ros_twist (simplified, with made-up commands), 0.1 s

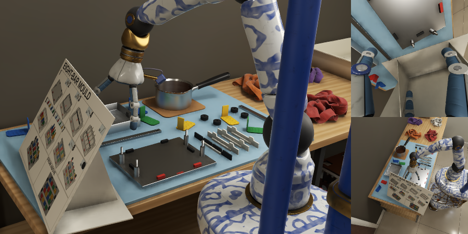R 466 209 163, 4 24 -97, -51 84 19, 142, tips 0 -82 147, 71 41 147, -71 41 147. Base. Camera -595 789 701, 74 -53 -41, -57 -82 4

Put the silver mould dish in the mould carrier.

twist: {linear: {x: 0.030, y: 0.090, z: -0.088}, angular: {x: 0.04, y: 0.07, z: 0.01}}
gripper: {position: 0.142}
thumb: {thumb_x: 0.000, thumb_y: 0.000, thumb_z: 0.000}
index: {index_x: 0.000, index_y: 0.000, index_z: 0.000}
middle: {middle_x: 0.000, middle_y: 0.000, middle_z: 0.000}
cmd_vel: {linear: {x: 0.000, y: 0.000}, angular: {z: 0.00}}
